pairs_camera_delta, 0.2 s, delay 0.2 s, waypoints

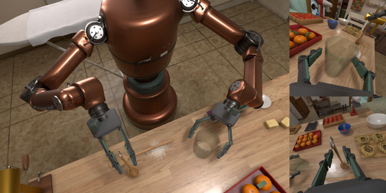R -63 219 589, 43 90 10, -88 44 -18, 40. L 239 198 717, -56 83 2, -74 -51 43, 116. Camera 1571, -11 -55 -83

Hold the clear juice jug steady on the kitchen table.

R: position x=+0 y=+0 z=+0 rotation rx=-0.3 ry=-0.4 rz=-0.2 grip=-40 | L: position x=+0 y=-1 z=+0 rotation rx=-0.2 ry=-0.1 rz=-0.3
